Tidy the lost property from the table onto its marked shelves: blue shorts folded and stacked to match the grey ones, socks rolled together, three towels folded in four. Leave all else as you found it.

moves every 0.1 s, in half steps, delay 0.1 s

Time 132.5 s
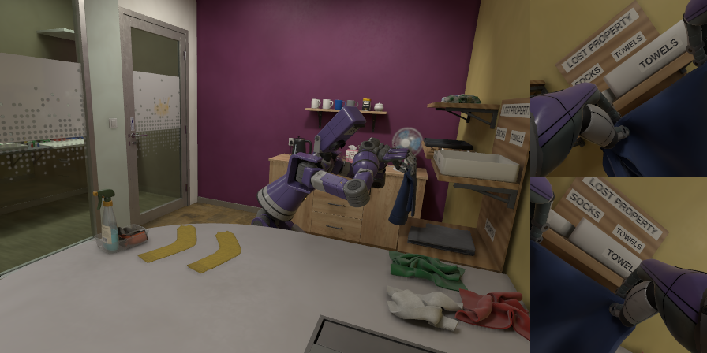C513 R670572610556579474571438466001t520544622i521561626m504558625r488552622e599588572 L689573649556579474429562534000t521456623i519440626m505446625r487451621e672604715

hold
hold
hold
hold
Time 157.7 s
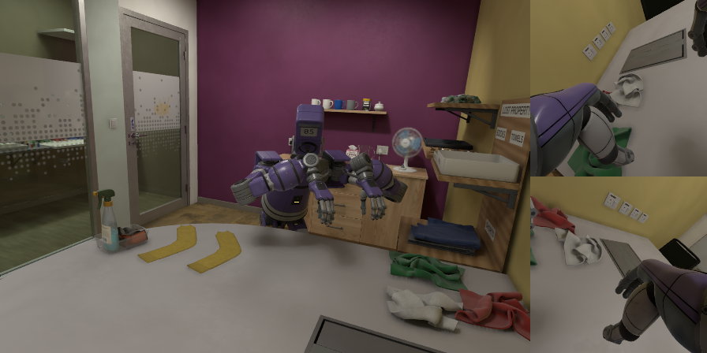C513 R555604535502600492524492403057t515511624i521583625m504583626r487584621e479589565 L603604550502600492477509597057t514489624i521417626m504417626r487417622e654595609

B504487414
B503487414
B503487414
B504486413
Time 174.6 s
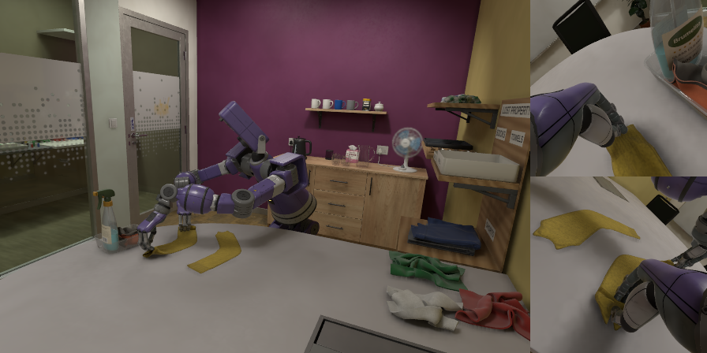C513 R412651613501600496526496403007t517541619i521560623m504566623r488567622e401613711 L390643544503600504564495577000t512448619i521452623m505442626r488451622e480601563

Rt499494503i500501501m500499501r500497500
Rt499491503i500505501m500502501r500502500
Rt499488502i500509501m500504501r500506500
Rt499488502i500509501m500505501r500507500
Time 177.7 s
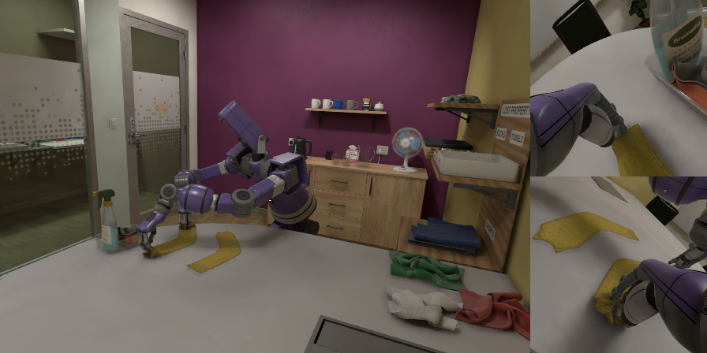C513 R412648613501600496526496403000t515547620i526556624m504559625r488554621e400613711 L390643544503600504564495577000t512448619i521452623m504442626r488451622e480601563

R500472500t505527484r500499500
R500476500m501487494
R500486500i495480491
hold
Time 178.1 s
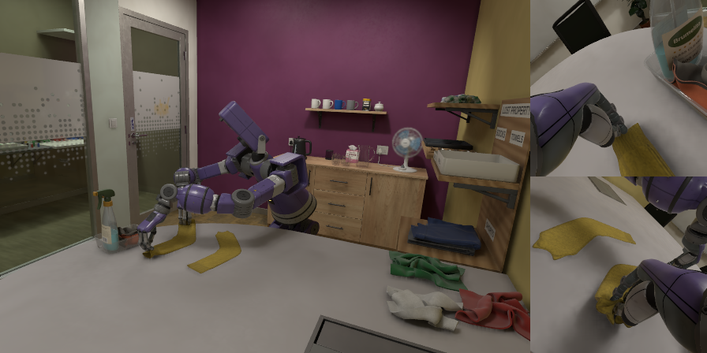C513 R412643613501600496526496403000t514547620i524557625m503559625r488553622e400610710 L390643544503600504564495577000t512448619i521452623m504442626r488451622e480601563

hold
Rt506528484r500499500
hold
hold
Rt506528483i495479490m501486494
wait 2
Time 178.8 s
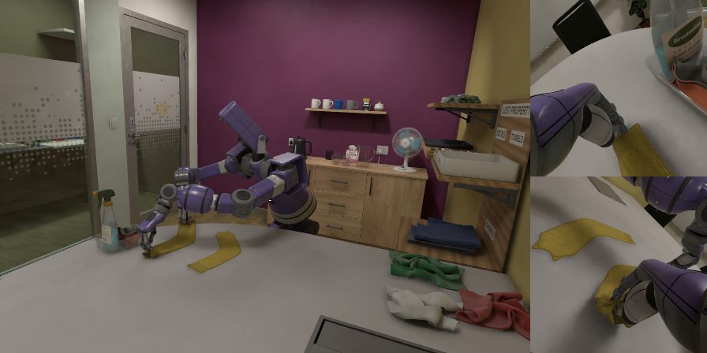C513 R412642613501600496526496403000t513548621i523557625m503559626r488552622e399610710 L390643544503600504564495577000t512448619i521452623m504442626r488451622e480601563

hold
Ri498478490
hold
Rr500499500
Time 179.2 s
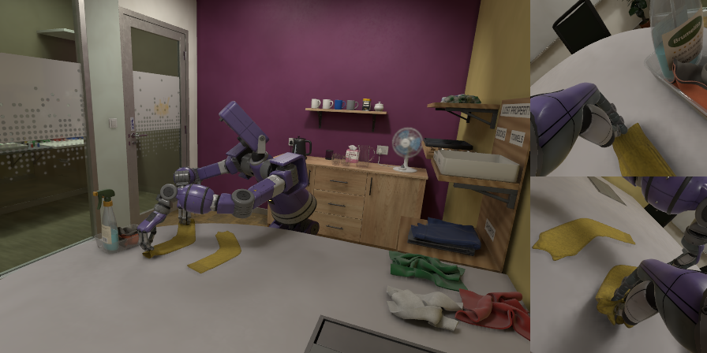C513 R412643613501600496526496403000t512548621i523557625m502560626r488552622e399610710 L390643544503600504564495577000t512448619i521452623m504442626r488451622e480601563

Rm502485493
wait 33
R504482499500498500500 L504482499498500501500
R508464497 L508464499497498503500
R509456497 L510456499497498503500
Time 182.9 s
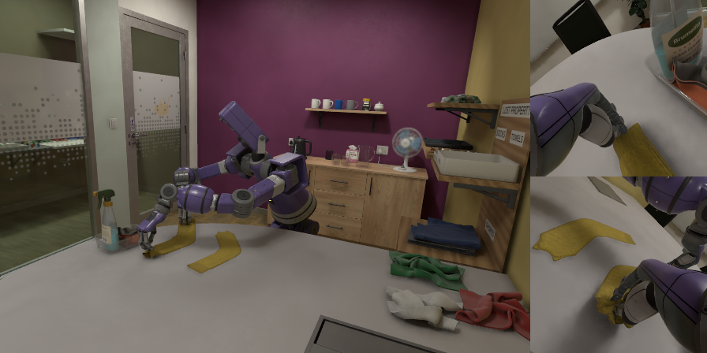C513 R412641613501600496526496404000t513548621i523557625m503559626r487552622e399610710 L391641544503600503564495577000t512448619i521452623m504442626r488451622e481601562

R508456497500498500500 L510458499496498501500
R508458497502498499500 L508456499496498501500
R509456497502498499500e491476486 L510454499497498503500
R513454495 L515452495
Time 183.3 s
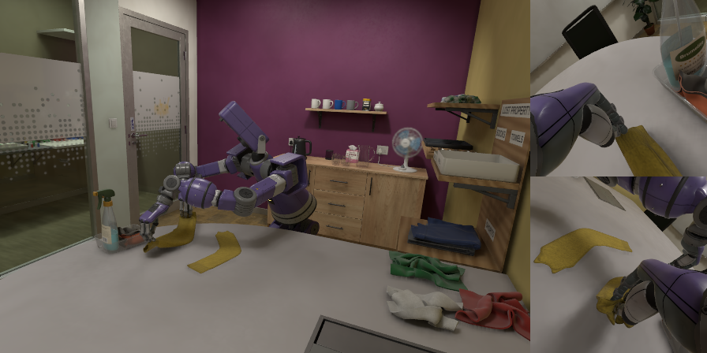C513 R414632612501600496527496404000t513548621i523557625m503559626r487552622e398606707 L393632544501600501563499578000t512448619i521453623m504442626r488451622e483598560

R516452497500498500500 L521452493
R516450497 L523452494499498498500
R517450494500498500500 L521450495
R517450494 L521448495
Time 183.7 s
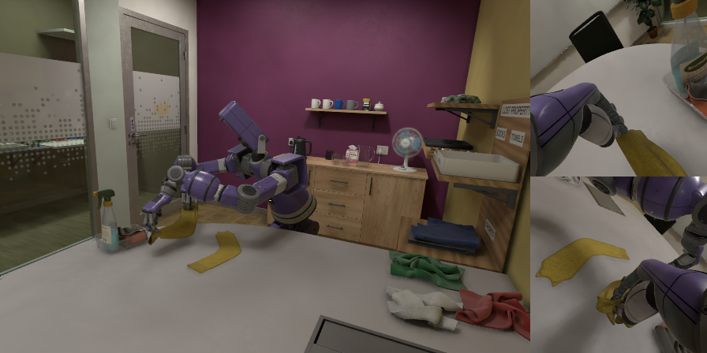C513 R417622612501600497528496404000t513548621i523557625m503559626r487552622e396601703 L397622543500600500562500578000t512448619i521453623m504442626r488451622e485594557

R515452495 L521452495e512472487
R509470497 L513472495
R504490499 L504490499
hold
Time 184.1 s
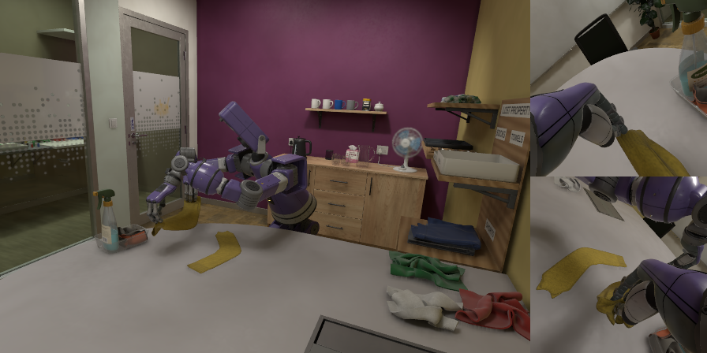C513 R420612610501600497529497404000t513548621i523557625m503559626r487552622e395597699 L401612542500600500562500579000t512448619i521453623m504442626r488451622e487589555

R500500500500498500500
hold
hold
hold
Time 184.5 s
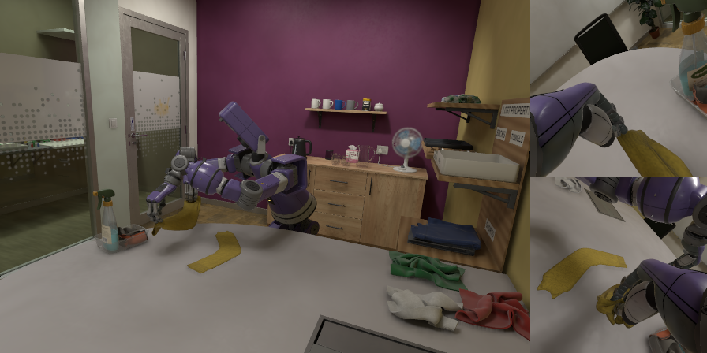C513 R420612610501600497530497405000t513548621i523557625m503559626r487552622e395597699 L401612542500600500562500579000t512448619i521453623m504442626r488451622e487589555

B499502500
B496506500
B492511500
B488516500
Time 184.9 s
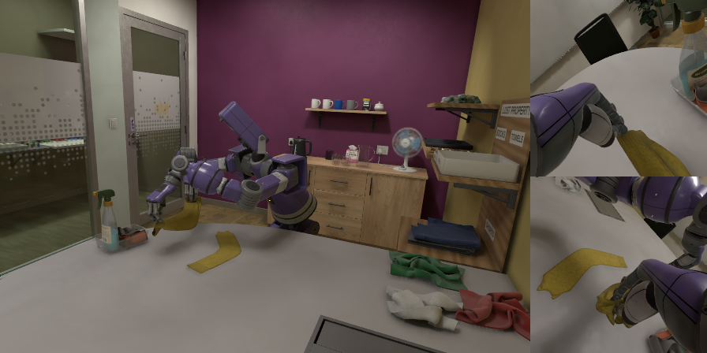C513 R421612610501600497530496405000t513548621i523557625m503559626r487552622e396597698 L401613541500600500562500579000t512448619i521453623m504442626r488451622e488589555

R502500499 B485522500
B482527500
B480530500
B477532500
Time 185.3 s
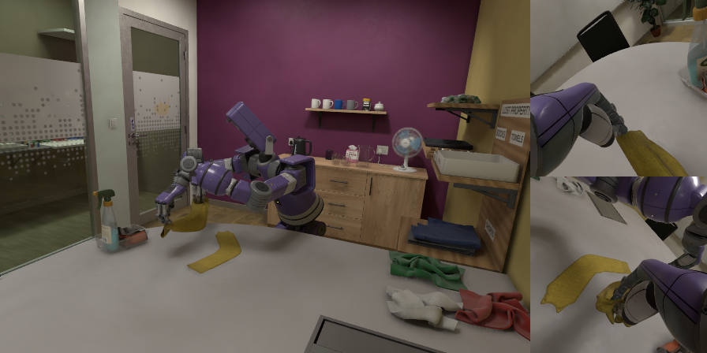C513 R431612607501600497530496405000t513548621i523557625m503559626r487552622e406597695 L412612538500600500562500579000t512448619i521453623m504442626r488451622e499589551

B476534500
B474537500
B474537500
B474537500
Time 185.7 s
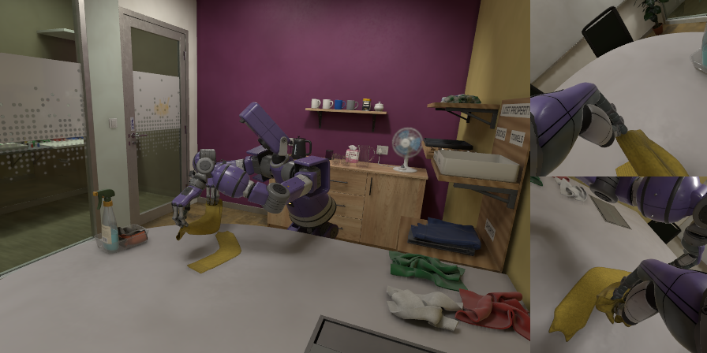C513 R449612601501600497530496405000t513548621i523557625m503559626r487552622e423597690 L429612532500600500562500579000t512448619i521453623m504442626r488451622e515589546

B476535500
B478532500
B480529500
L498500501500498500500 B482526500
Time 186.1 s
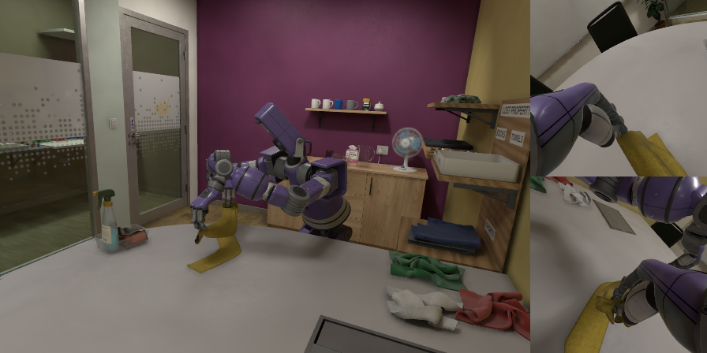C513 R466612595501600497530497405000t513548621i523557625m503559626r487552622e440597684 L447612527500600500562500579000t512448619i521453623m504442626r488451622e533589540

B485521500
B489515500
B493510500
hold
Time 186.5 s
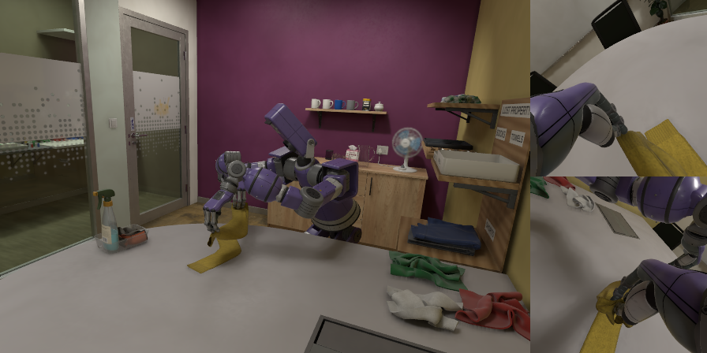C513 R477612592501600497530497405000t513548621i523557625m503559626r487552622e451597680 L458612523500600500561500579000t512448619i521453623m504442626r488451622e544589537

hold
hold
hold
L502500499
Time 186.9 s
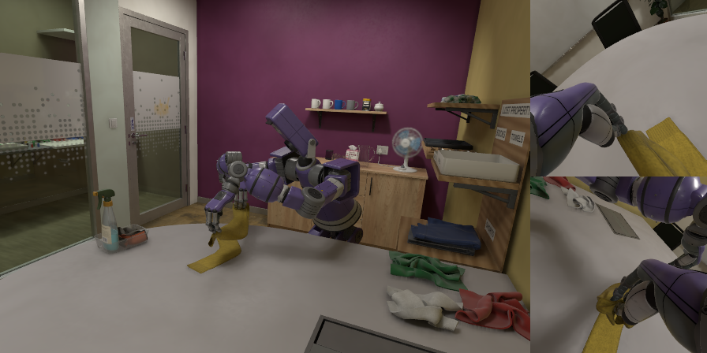C513 R478613592501600497530497405000t513548621i523557625m503559626r487552622e452597680 L458612523500600500561500579000t512448619i521453623m504442626r488451622e545589536

hold
hold
hold
hold
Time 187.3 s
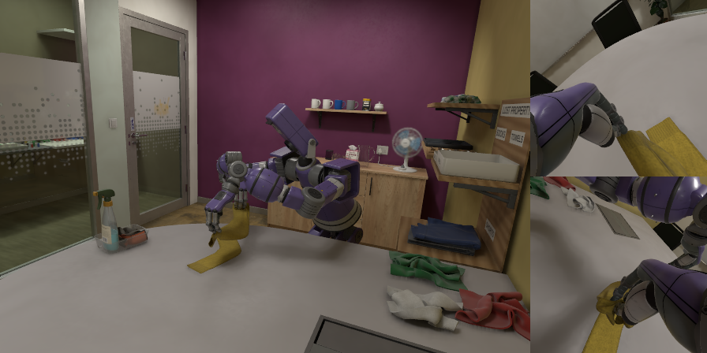C513 R478612592501600497530497405000t513548621i523557625m503559626r487552622e452597680 L458612523500600500561500579000t512448619i521453623m504442626r488451622e545589536

hold
hold
hold
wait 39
R493520498 L493520498
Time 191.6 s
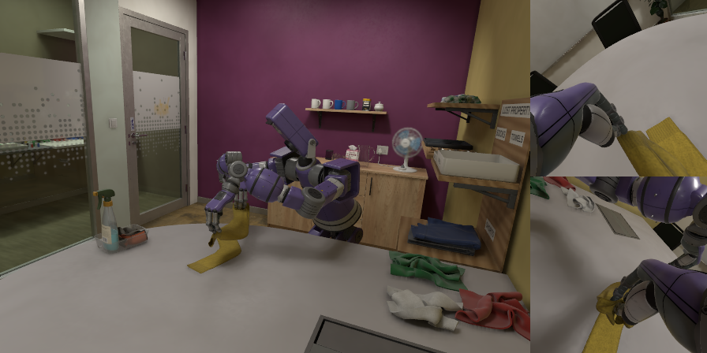C513 R478612591501600497530497405000t513548621i523557625m503559626r487552622e453597680 L459612523500600500561500579000t512448619i521453623m504442627r488451622e545589536

R485542499 L488542496
R480552498500498500500 L483552495500498500500
R480550498 L483550495
R482550498 L484550497
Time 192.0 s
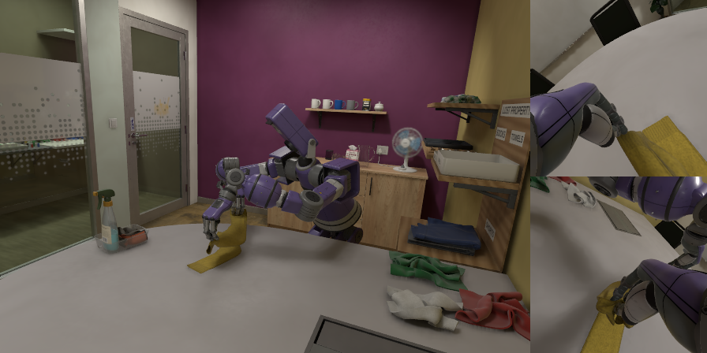C513 R475621591501600497530497405000t513548621i523557625m503559626r487552622e453601682 L456621522500600500560500580000t512448619i521453623m504442627r488451622e544593537

R482548498500498500500 L486550496500498500500
R481540500 L484540497
R480532505 L480528498
R481528507 L480522498
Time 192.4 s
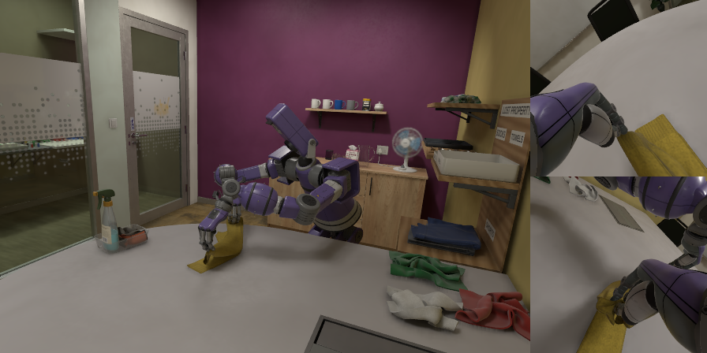C513 R471630591501600497531497405000t513548621i523557625m503559626r487552622e455606684 L452630521500600500560500580000t512448619i521453623m504442627r488451622e542597540

R482526509 L481522500
R481526507 L483524500
R481526507 L483524500
R483526506 L481524500502500499500
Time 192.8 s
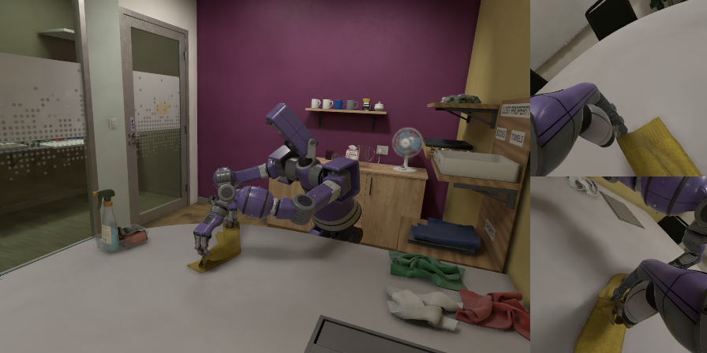C513 R467636593501600497531496405000t513548621i523557625m503559626r487552622e456608687 L449635521500600500560500580000t512448619i521453623m504442627r488451622e539598543

R483524506 L483524500504500499500
R484524508 L484524502504500499500
R484524508 L484524502504500499500
R482526509 L482526502
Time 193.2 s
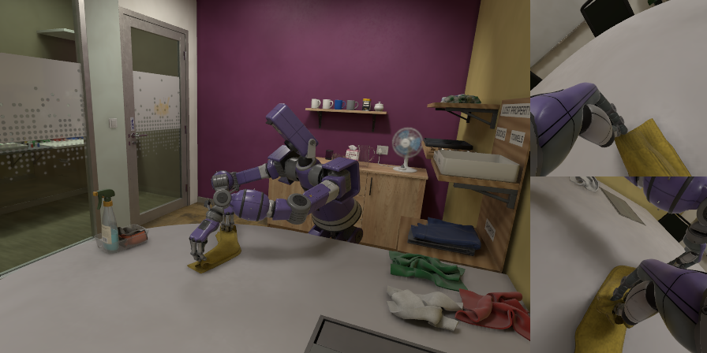C513 R463641594501600497531496405000t513548621i523557625m503559626r487552622e457610689 L445640522502600502560497580000t512448619i521453623m504442627r488451622e535599546

R484524508 L483524500501500497500
R491514503 L489514500501500497500
R496504501
L500500500
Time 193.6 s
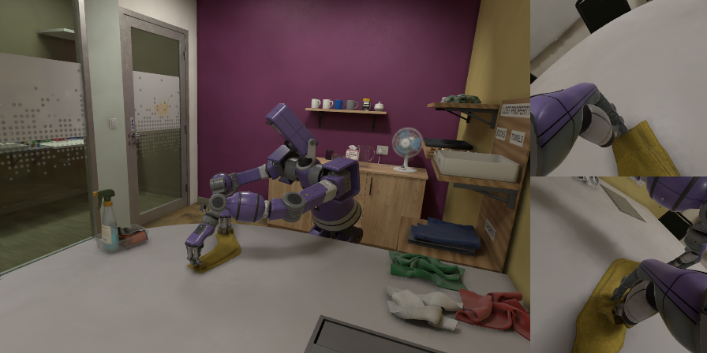C513 R460645595501600497531496405000t513548621i523557625m503559626r487552622e458611691 L442644522503600504560495580000t512448619i521453623m504442627r488451622e530599551

hold
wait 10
Rt507526486i496480491m502486494 Lt507480489i499513493m500515493r500499500
R499500503t504512495i497488496m502491496r500502500 L500502500t505493497i499504498m500510496r500496500
Rt502496501i497496499m501496498r500505500 Lt504512504i500491502m500500498r500490500
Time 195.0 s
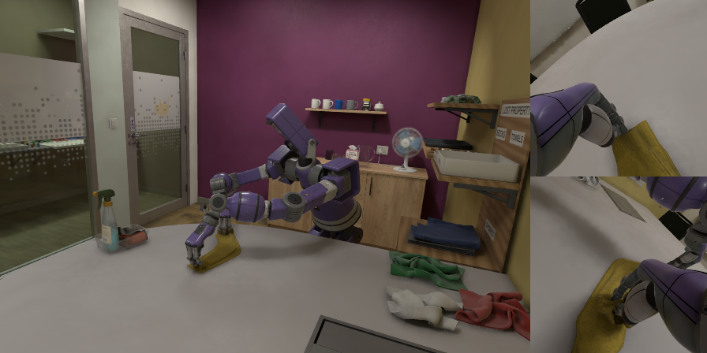C513 R461645595501600497531496405000t513547621i525557625m503559626r487552622e458611691 L442644522503600504560495580000t512448619i520453623m504442627r488451622e530599551

R499500503t501489503i496501500m500499499r500507500 L499502498t504515505i501490502m501501498r500492500
R499500503497500499500t502488503i497501500r500505500 L499502498t505523505i501486502m501495499r500492499
R499500503t503489502i497502500m500500499r500503500 Lt505515504i501493501m501498500r500497500
R499500503t501494501i498502500m500501500r500502500 L500502500t501510501i500493500m500494500r500493500
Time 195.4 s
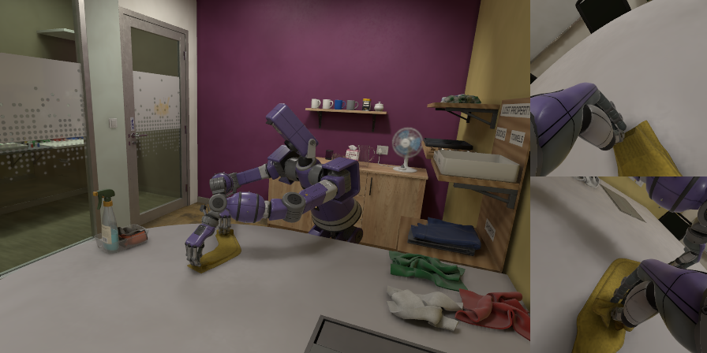C513 R460645596501600496531496405005t514538624i522557625m504558626r487558622e458611692 L442645521503600504560495580004t514461623i521443625m504442625r488442622e530599551

R499500503t500498500i500502500m500502500r500502500 L500502500t500502500i500498500m500498500r500496500
Ri501502500m500502500r500502500 Lt500506500i500492500m500493500r500492500
R499500503t500499500i501503500m500503500r500503500 Lt500502500i500497500m500497500r500497500
R499500504497500499500t500497500i500504500m500504500r500504500 L501484496498504501500t500507500i500493500m500493500r500493500
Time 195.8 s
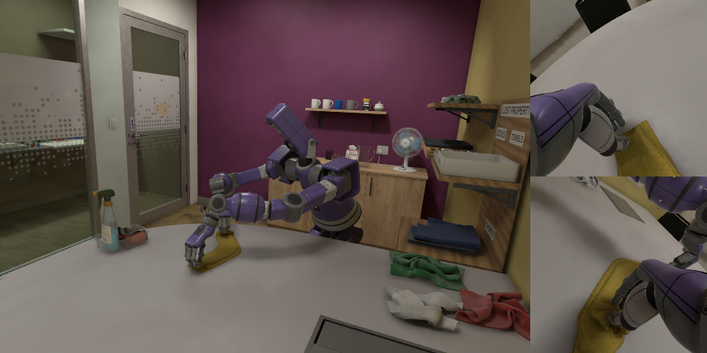C513 R460645596502600496531495405012t515533625i521560625m504560625r487560622e458611693 L442645522503600504560495580019t515470624i521437625m504436625r488436621e530600551

R498500507t500498500i500502500m500502500r500502500 L504464492499506503500t500502500i500498500m500498500r500498500
R498498507496500499500t500495500i500505500m500505500r500505500 L507454489497508503500t500507500i500493500m500493500r500494500e515480478
R498498507t500498500i500502500m500502500r500502500 L507456489497508503500t500502500i500498500m500498500r500498500
R498498507497500499500t500494500i500506500m500506500r500506500 L505456490497508503500t500506500i500494500m500494500r500494500
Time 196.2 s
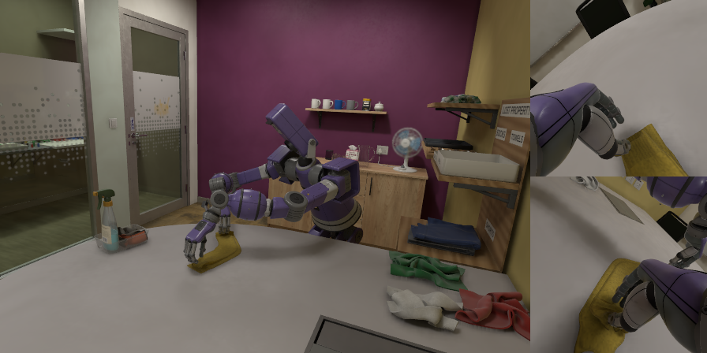C513 R460645598502600493531493405018t515530625i521563625m504564625r487564622e458611695 L443639520502600502563497578030t515476624i521431625m504431625r488430621e532597548

R498498507497500499500t500498500i500502500m500502500r500502500e500492513 L510458492497508503500t500503500i500498500m500498500r500498500
R498500507t500495500i500505500m500505500r500505500 L537464496498514501500t500504500i500497500m500497500r500497500
R498500505t500499500i500501500m500501500r500501500 L566472502500522500500i500498500m500498500r500498500
Rt500496500i500504500m500504500r500504500 L584478504500524500500t500502500
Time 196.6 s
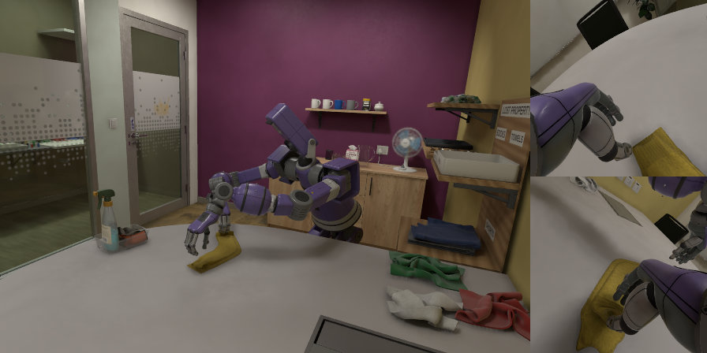C513 R459645599503600492531491405028t515525625i521568625m504568625r487569622e459610697 L446630519500600500569500573039t515481624i521426625m504426625r488425622e538595543

R499500503t500498500i500502500m500502500r500501500 L587478507500524500500
R499500504497500499500t500496500i500504500m500504500r500504500 L584478509502526499500t500501500i500499500m500499500r500499500e588502456
Rt500498500i500501500m500501500r500501500 L583478507501526497500t500501500r500499500
R499500503t500496500i500504500m500504500r500504500 L583478507501526497500
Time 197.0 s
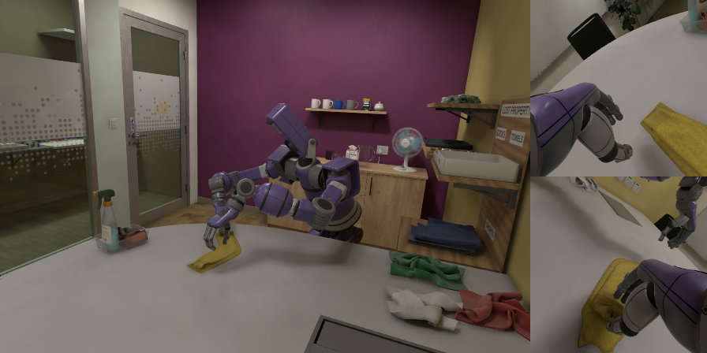C513 R459645600503600491531491405035t515522625i521572625m504572625r487572622e459610698 L464625520499600499581501559043t515482624i521424625m504424625r487424622e557598531

Rt500498500i500502500m500502500r500502500 L583478507502524499500t500501500i500499500m500499500r500499500
R497500503t500496500i500504500m500504500r500504500 L585478506502526499500
Rt500498500i500501500m500501500r500502500 L585478506501526497500t500501500i500499500m500499500r500499500
R499500504t500497500i500503500m500503500r500503500 L583478507501526497500
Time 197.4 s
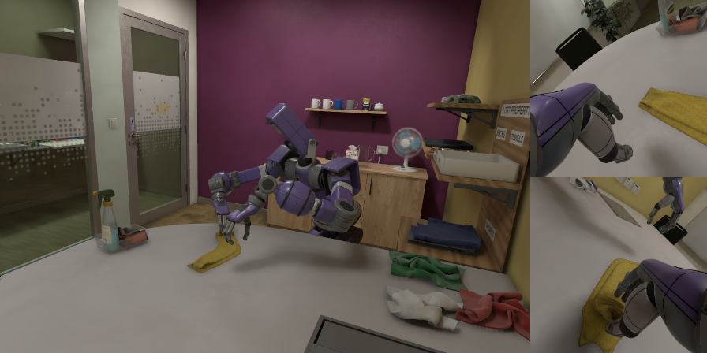C513 R459645600503599491531490406041t515519625i521575625m504575625r487576622e459610699 L482620521499600499590501543045t515483624i521423625m504423625r487423622e575597526

R499500504 L584478509502526499500
R499504503 L573486514502528499500
R500508500 L561494523502530499500e565486503
R500512500 L554502527502530499500e557486505
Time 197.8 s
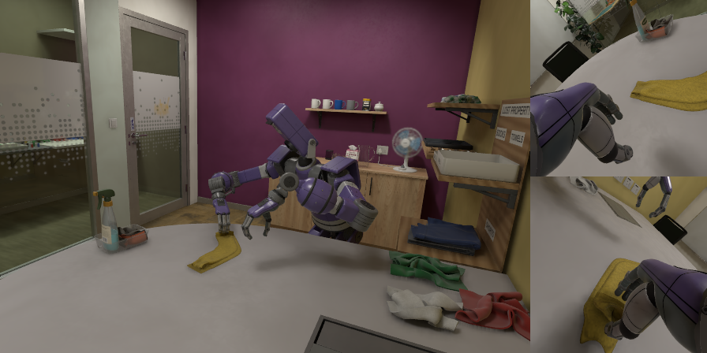C513 R459645601503600491531490405047t515516625i521578625m504578625r487578622e459610699 L499616523499600499597501524046t515484624i521423625m504422625r487422621e592595524

R500510500 L554502527502530499500e556488508
R500510500 L554500527502532499500e552488509
R500510500 L549500525502530499500e548490511
L531500515502518499500e528492507
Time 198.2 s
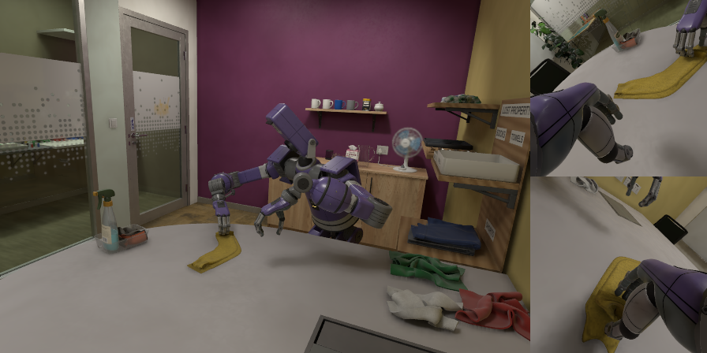C513 R459647601503599490531490406047t515516625i521578625m504578625r487579622e459611699 L510616529499600499600501502046t515484624i521423625m504422625r487422621e605593526

L510500505
hold
hold
R500502500497500499500 L500500500
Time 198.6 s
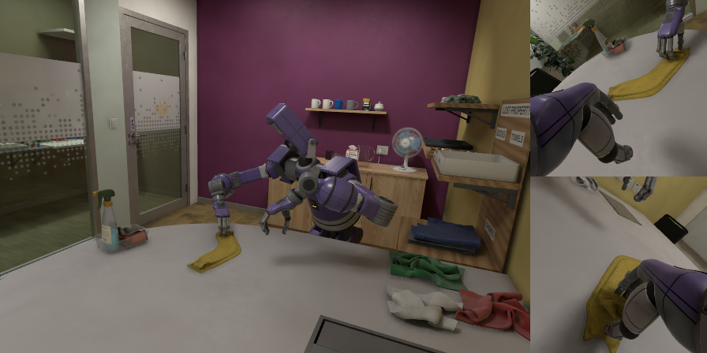C513 R459648601503600491531490405047t515516625i521578625m504578625r487579622e460611699 L514616531500600500600500494046t515484624i521423625m504422625r487422621e609592527

R500506500
R498508501
R500508500
R500506500498500501500
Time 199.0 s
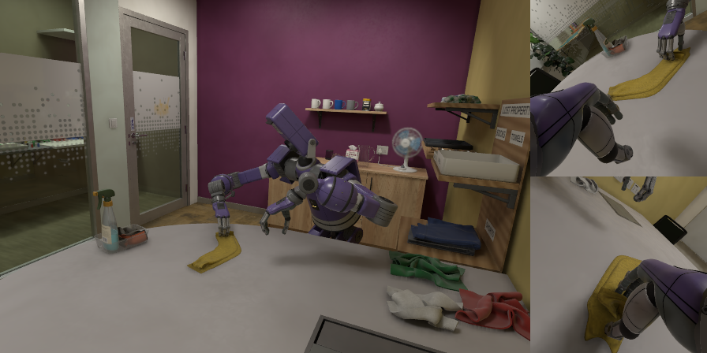C513 R459649601504599490531489406047t515516625i521578625m504578625r487579622e460612700 L514616531500600500600500494046t515484624i521423625m504422625r487422621e609592527

R500508500t500502500i500498500m500498500r500498500
Rt501506500i500497500r500494500
Rt500503500i500498500m500498500r500498500
Rt500505500i500497500r500495500
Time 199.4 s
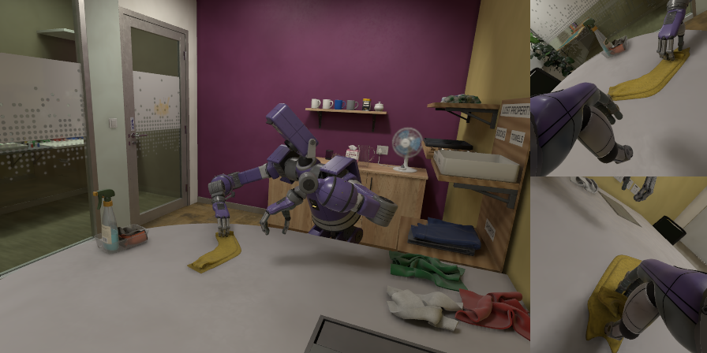C513 R458649601503599489531488406045t515517624i521577625m504577625r487576622e460612700 L514616531500600500600500494046t515484624i521423625m504422625r487422621e609592527

R502506499502500499500t501512498i500493499m500496499r500496500
Rt500503500i500496500m500496500r500498500
R501506497t501508498i500495499m500496499r500496500
Rt500498501i500499500m500499500r500499500
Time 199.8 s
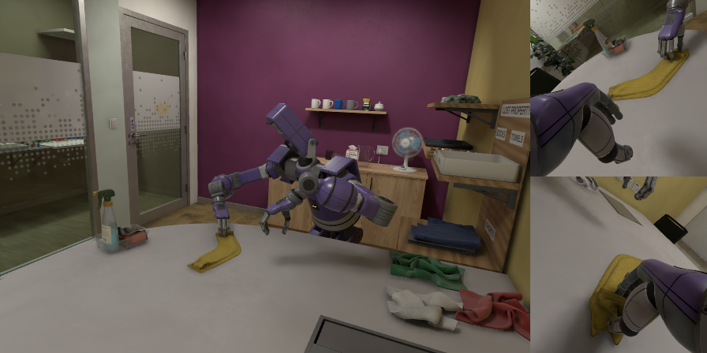C513 R459650601503599490531490405031t515526623i521571625m504574625r487572622e460612700 L514616531500600500600500494046t515484624i521423625m504422625r487422621e609592527

Rt500501501i500497500m500496500r500497500
R500502500502500499500r500498500
Rt499502501i500496501m500496501r500496500
Rm500495500
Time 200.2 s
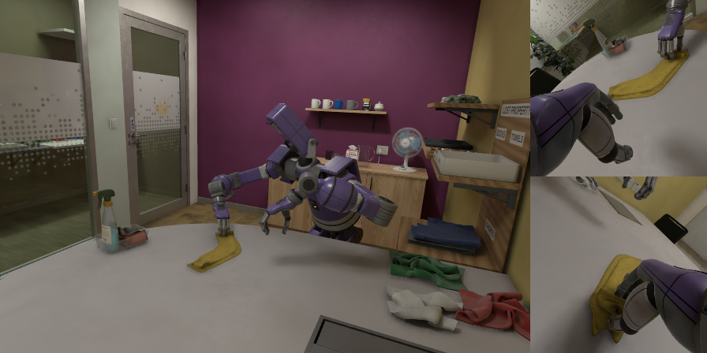C513 R459650601503600491531490405026t516527624i521568625m504570625r487568622e460612699 L514616531500600500600500494046t515484624i521423625m504422625r487422621e609592527

R502504499501500502500t500510498i500494499m500497499r500495500
Rt502525491i499485495m500492497r500495500
R500504500502500499500t504536484i499479492m500489496r500495500
R500502500t504528486
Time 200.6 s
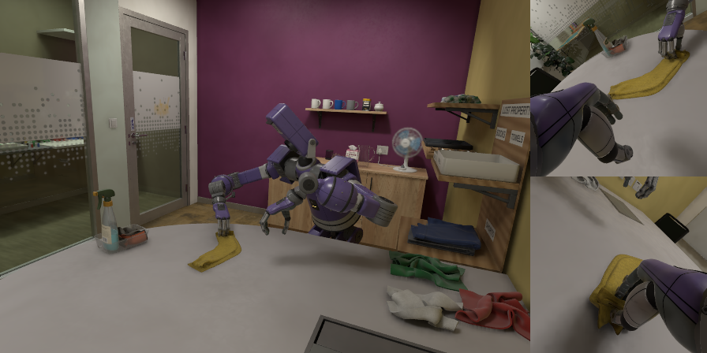C513 R459650601503600491531491405005t516541621i521560624m504563624r487563622e460612699 L514616531500600500600500494046t515484624i521423625m504422625r487422621e609592527

Rt504525487i499483493m501492497r500498500
R499500498t504526486i499482493m501492498r500498500
R499500498503500501500t504527485i500481492m501491497r500497500
Ri500480492
Rt504528485i500479492m500491497r500497500
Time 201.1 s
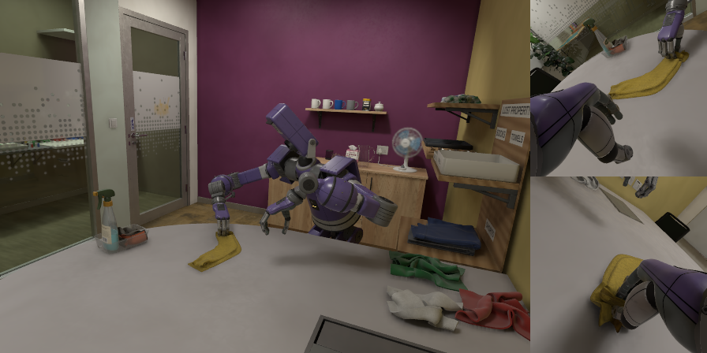C513 R459650600503600492531492405002t516543621i520561624m504560624r487559622e460612698 L514616531500600500600500494046t515484624i521423625m504422625r487422621e609592527

R502502499
Rt504529484i500478491m500490496
R500502500503500501500t504530483r500498499
R500502500i498478491
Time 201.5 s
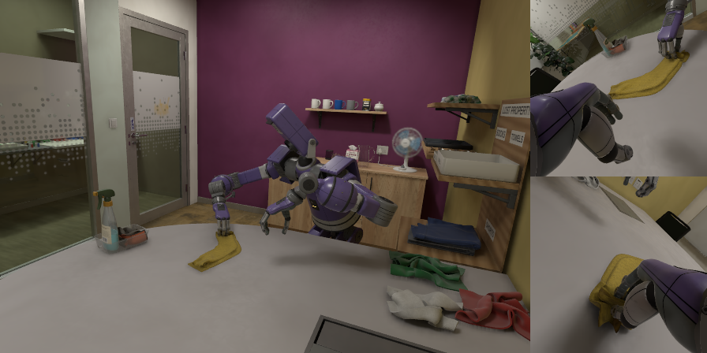C513 R459650600502600493531492405002t516542622i522560625m504560624r487557622e460612698 L514616531500600500600500494046t515484624i521423625m504422625r487422621e609592527

Rt505530483
Rm501490496r500498500
Ri501477490
Rt505531483
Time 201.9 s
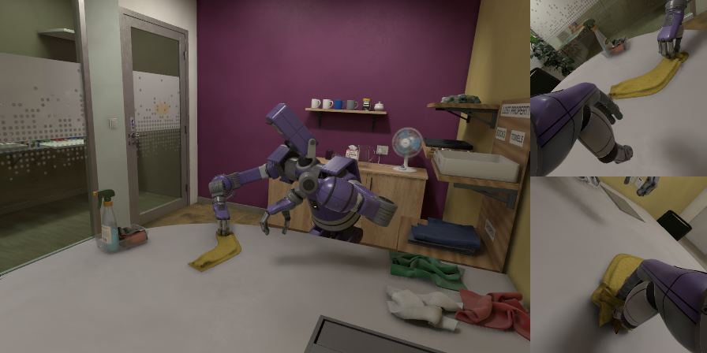C513 R459650600502600494531493405002t515542622i519560625m504559624r487556622e459612698 L514616531500600500600500494046t515484624i521423625m504422625r487422621e609592527

Rm500489496
Ri493480491
Rt503533482r501497499
Ri493480491m500488495
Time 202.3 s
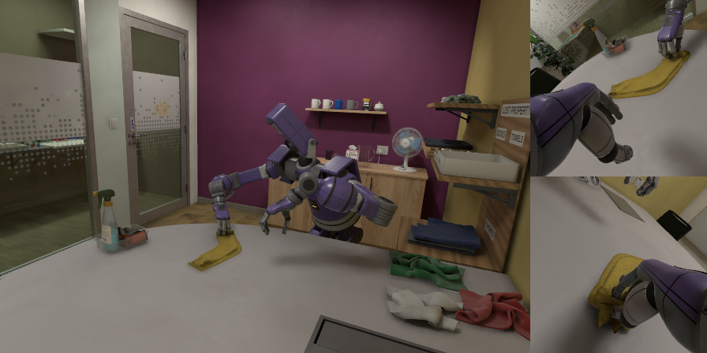C513 R459650600502600494531493405002t517542622i525558625m504560625r487556622e459612698 L514616531500600500600500494046t515484624i521423625m504422625r487422621e609592527

Rt504533482i497478490
Ri498477490
hold
Rt507533481m501488495
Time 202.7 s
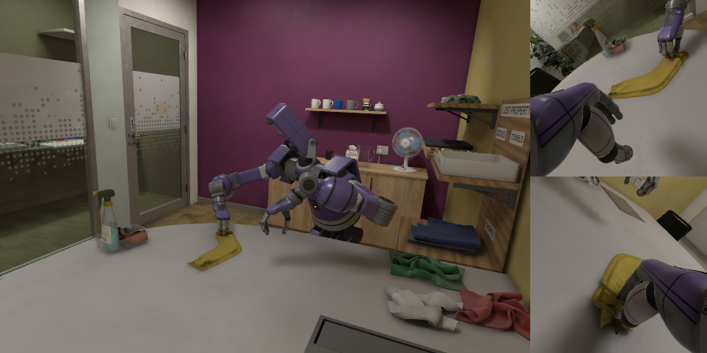C513 R459650600502600494531493405002t513542622i517559625m504559625r488555622e459612698 L514616531500600500600500494046t515484624i521423625m504422625r487422621e609592527

hold
R500502500
R499496498507500502500i502476490
R501490496517500505500r500498500
R502484493520500508500
R502482493522500507500t505534480i497477489m500487494
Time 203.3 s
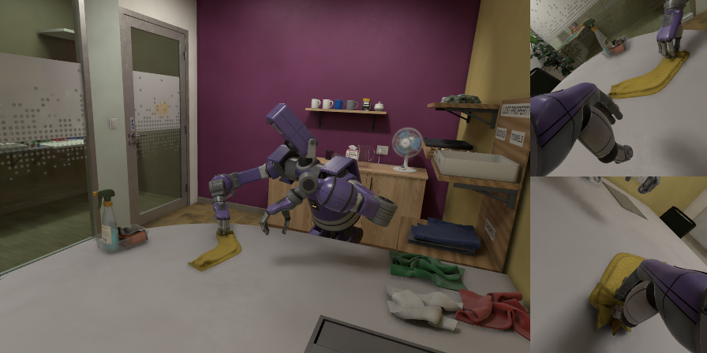C513 R459649600500600499531499405002t516541623i523558626m505559625r488555622e458611695 L514616531500600500600500494046t515484624i521423625m504422625r487422621e609592527

R502482495522500507500t504535480
R502484495522500507500r500498499
R504488492522500509500
R504492488524500508500i500476489
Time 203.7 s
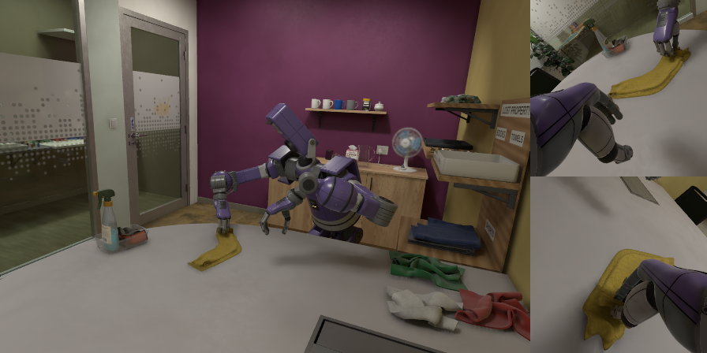C513 R459645600495599515531516406002t515541623i520558625m504558625r487553622e456608686 L514616531500600500600500494046t515484624i521423625m504422625r487422621e609592527

R505496485526500508500
R504496486527500510500
R504496486527500510500
R505496485527500510500
